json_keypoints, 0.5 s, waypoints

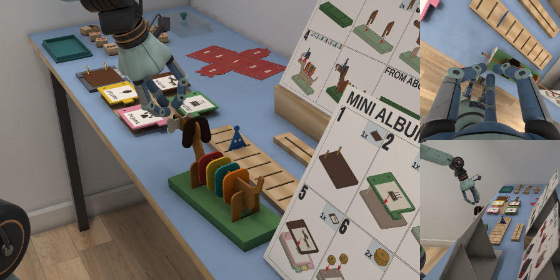R 367 143 964, 36 3 -93, 1 -100 -3, 13, tips 0 -15 146, 11 8 145, -11 8 145. Base. Camera -113 -779 1429, 46 75 -46, 84 -55 -5
{"arm": {"points": [323.3, 140.1, 1075.9, 366.9, 159.7, 964.6, 367.2, 127.1, 963.7], "thumb": [0.0, -15.2, 146.1], "index": [11.1, 8.1, 145.0], "middle": [-11.4, 8.1, 145.2]}, "base": [0.0, 0.0, 0.000]}

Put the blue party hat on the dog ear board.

{"arm": {"points": [395.1, 149.0, 1080.2, 446.3, 166.0, 971.4, 444.3, 128.6, 971.0], "thumb": [0.0, -16.6, 146.1], "index": [14.6, 8.6, 146.0], "middle": [-14.7, 8.0, 146.0]}}
